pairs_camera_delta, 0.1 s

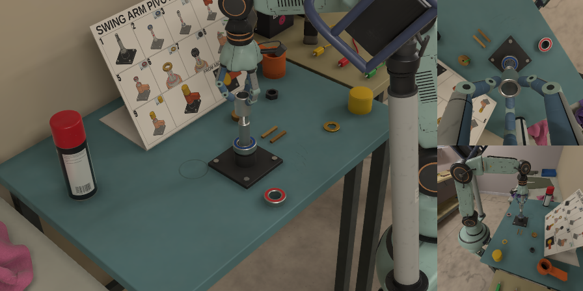R 56 -118 1552, 6 77 64, -47 58 -66, 34, tips 0 -26 146, 21 12 146, -21 12 146. Base. Camera 1104, -5 -78 -63

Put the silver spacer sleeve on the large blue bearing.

position x=+1 y=+14 z=+11 grip=-15 thumb thumb_x=+0 thumb_y=+14 thumb_z=-5 index index_x=-15 index_y=-10 index_z=-7 middle middle_x=+16 middle_y=-10 middle_z=-7 | base forward=+0 left=+0 turn_left=+0.0
